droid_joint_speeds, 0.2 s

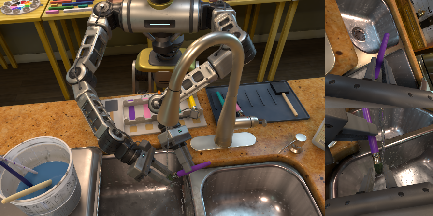R joints 70 12 -75 49 -67 48 -71, 611 53 883, 19 79 -58, 98 -12 16, 24. L joints 100 10 -121 84 47 -84 -18, 606 120 940, 72 46 -52, 69 -43 57, 15. Torso joints 385. Base. Camera 1045 102 1626, -70 -8 -71, -8 100 -4

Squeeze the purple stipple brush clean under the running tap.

[-0.01, -0.03, 0.01, -0.07, 0.02, 0.01, -0.04, 0.78, -0.02, -0.01, -0.01, -0.05, -0.01, 0.03, -0.01, 1.00, -0.001, 0.000, 0.000, 0.00]
